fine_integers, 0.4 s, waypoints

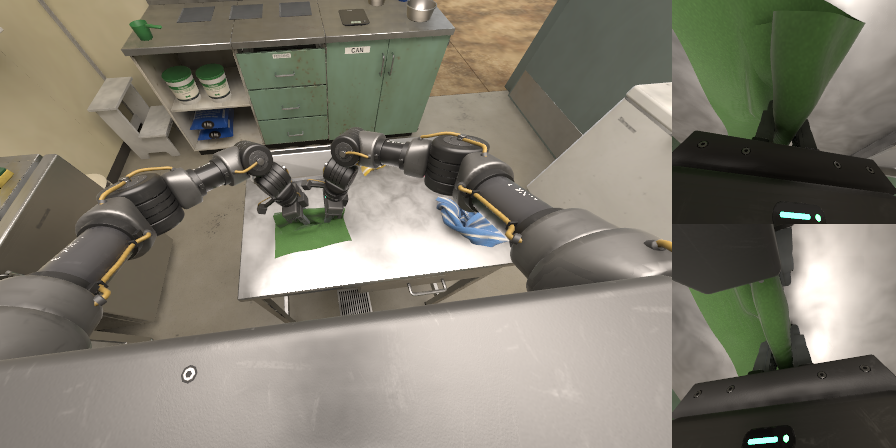R 535 -29 859, -2 21 -98, 100 -1 -2, 18. L 537 43 859, -2 -31 -95, 100 -1 -1, 20. Base. Head -7 60. Camera 116 -8 1536, 49 -6 -87, -12 -99 0
53545,-2918,85876,-21123,-20922,-2011,1826,53685,4271,85930,20640,20533,-3408,2015,0,0,0,-1216,10504

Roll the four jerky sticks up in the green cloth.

53178,-2933,86232,-21708,-21948,-4240,1623,53358,4157,86172,20084,19377,-1472,1751,-2,0,-3,-1213,10504
